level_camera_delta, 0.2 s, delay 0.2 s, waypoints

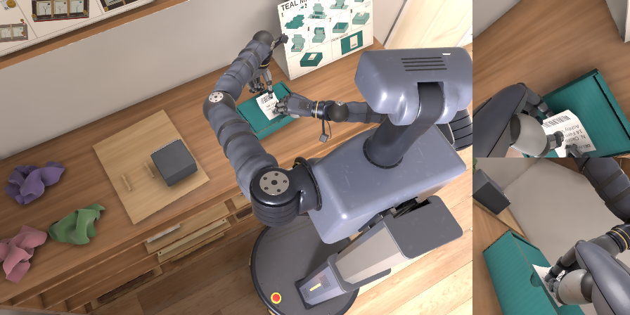R 137 1098 725, -59 74 31, -77 -63 6, 0, tips 9 52 120, 16 56 126, 7 44 69, -10 41 62, -22 40 56. L 100 1071 785, 36 73 -58, 56 -67 -50, 10, tips 15 -30 124, 15 -66 126, 6 -44 74, -10 -40 66, -21 -39 60. Base. Camera 1171, -1 90 44, 100 1 0

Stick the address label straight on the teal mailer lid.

R502509501500500500501t506494503i501489496m500500499r500500500l501500500 L491499516501500500499t500500500i500502500m500500501r500501500l500499500 B500500500
